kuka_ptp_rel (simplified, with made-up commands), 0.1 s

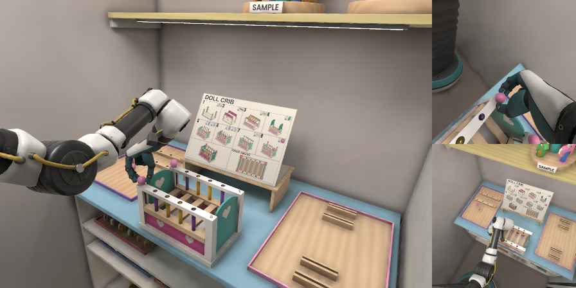R joints 43 18 60 52 -107 -87, 533 -279 181, 0 0 -100, 1 100 0, 22, tips 15 27 125, 23 64 126, 6 64 125, -10 40 66, -21 39 59. Torso joints 440. Base. Camera -99 -637 601, 90 19 -40, 22 -97 3

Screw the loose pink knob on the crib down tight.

PTP_REL {A1 -1.57, A2 0.52, A3 2.62, A4 0.73, A5 1.45, A6 3.68}
GRIP(20.1)
SET_middle({middle_x 0.0, middle_y -1.2, middle_z 0.0})
